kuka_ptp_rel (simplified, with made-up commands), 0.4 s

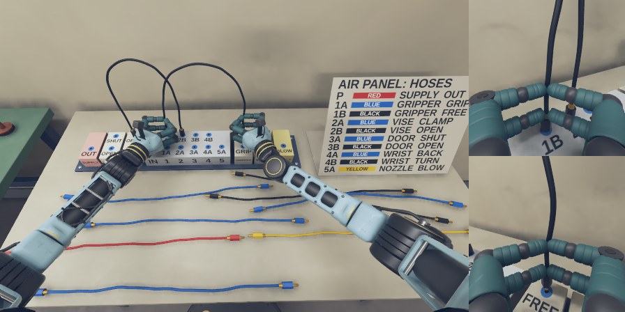R joints 33 19 -61 69 94 20 36, 646 -21 119, 90 44 -4, 44 -90 2, 0, tips 19 -6 108, 19 8 109, -19 7 109, -19 -7 109. L joints 17 34 -33 76 4 10 122, 640 212 111, 91 -41 -8, -41 -91 -2, 0, tips 19 8 109, 19 -8 109, -19 -10 109, -19 9 109. Torso joints 753. Base. Head 0 54. Camera 120 1 644, 58 0 -81, 0 -100 0

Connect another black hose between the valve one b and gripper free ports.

R: PTP_REL {A1 -0.84, A2 0.62, A3 1.98, A4 2.88, A5 4.59, A6 -1.31, A7 -5.95}
R: SET_thumb({thumb_x 0.0, thumb_y 0.0, thumb_z 0.9})
L: PTP_REL {A1 0.28, A2 -1.08, A3 -0.16, A4 -2.49, A5 -0.22, A6 1.73, A7 -0.53}
